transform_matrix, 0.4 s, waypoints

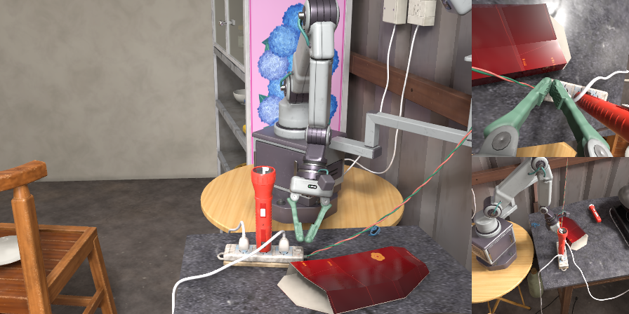R 288 251 68, 41 17 -89, 62 -78 13, 0. Camera 1075 845 603, -66 -67 -34, -70 71 -2
matrix: 0.671 0.616 0.413 0.288 0.606 -0.776 0.172 0.251 0.427 0.135 -0.894 0.068; gripper: 0.000

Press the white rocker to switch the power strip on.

matrix: 0.660 0.580 0.477 0.290 0.581 -0.797 0.166 0.243 0.477 0.167 -0.863 0.047
